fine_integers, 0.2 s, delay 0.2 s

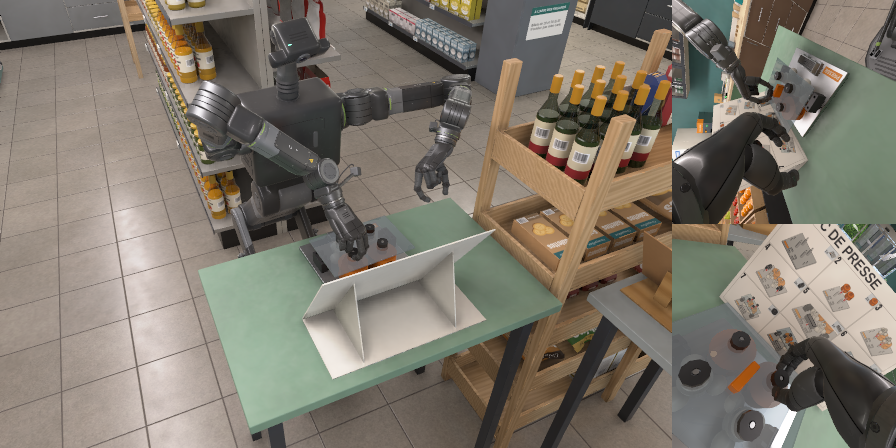R 447 -18 100, -1 1 -100, 98 22 -1, 22, tips 15 29 125, 24 66 125, 6 65 125, -10 43 56, -22 42 51. L 418 258 173, 48 4 -88, 7 99 9, 45, tips 15 -17 124, 24 -76 125, 6 -77 125, -10 -40 66, -21 -39 59. Base. Camera 1319 -508 992, -70 35 -63, 46 89 -1
44669,-1841,10019,-19516,-24447,22,2183,1456,2881,12467,2353,6642,12521,620,6485,12510,-1002,4284,5597,-2163,4215,5119,41805,25753,17250,1154,26374,914,4477,1497,-1703,12400,2411,-7640,12510,631,-7720,12546,-976,-4029,6592,-2097,-3916,5928,0,0,0

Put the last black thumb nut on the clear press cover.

44634,-1649,10035,-26046,-17532,55,2292,1492,2792,12464,2372,6791,12514,621,6643,12512,-1013,4302,5573,-2107,4120,5113,41817,25789,17217,1149,26375,913,4475,1490,-1739,12399,2415,-7595,12508,628,-7725,12543,-986,-4013,6509,-2070,-3919,5941,3,0,1
